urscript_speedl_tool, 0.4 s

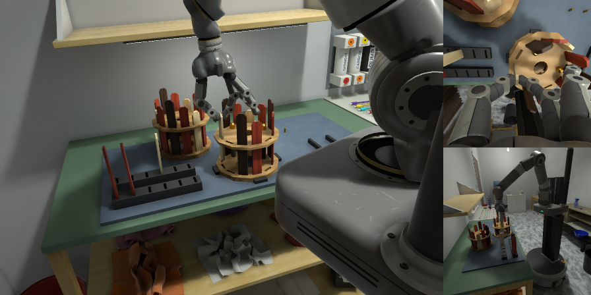R -22 322 834, 8 100 2, 95 -8 29, 0, tips 0 -14 175, 30 103 174, 0 10 177, -30 95 176. Base. Camera 521, -3 46 89, 100 6 0

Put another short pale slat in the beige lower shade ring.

speedl(in_tool([0.001, -0.005, 0.072, 0.00, 0.00, 0.00]), a=5)
rq_move(255)
set_thumb([0.000, 0.000, 0.000])
set_index([0.000, 0.000, 0.000])
set_middle([0.000, 0.000, 0.000])
set_ring([0.000, 0.000, 0.000])
set_base([0.000, 0.000, 0.000])
